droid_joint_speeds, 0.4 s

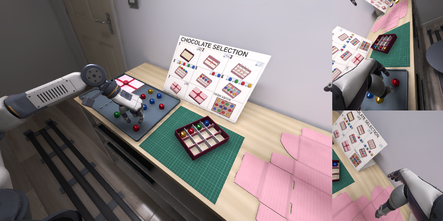R joints 112 72 -77 117 -94 91 -136, 476 -319 272, 0 0 -100, 100 0 0, 96, tips 15 -12 123, 21 106 124, 4 106 125, -13 107 122, -28 104 102. L joints 61 69 -57 113 106 -70 -41, 454 245 60, 0 1 -100, -20 98 1, 16, tips 15 -25 124, 15 -68 125, 7 -43 74, -10 -40 66, -21 -39 59. Torso joints 569. Base. Head 15 44. Camera 129 22 482, 69 19 -70, 26 -96 0

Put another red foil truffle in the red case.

[0.00, 0.00, 0.00, 0.00, 0.00, 0.00, 0.00, 0.00, 0.000, 0.000, 0.000, 0.000, 0.000, 0.000, 0.000, 0.000, 0.000, 0.000, 0.000, 0.000, 0.000, 0.000, 0.000, -0.07, 0.00, -0.03, 0.00, -0.06, 0.06, -0.03, 0.84, 0.000, 0.000, 0.000, 0.000, 0.000, 0.000, 0.000, 0.000, 0.000, 0.000, 0.000, 0.000, 0.000, 0.000, 0.000, 0.000, 0.000, 0.000, 0.000, 0.00, 0.00]
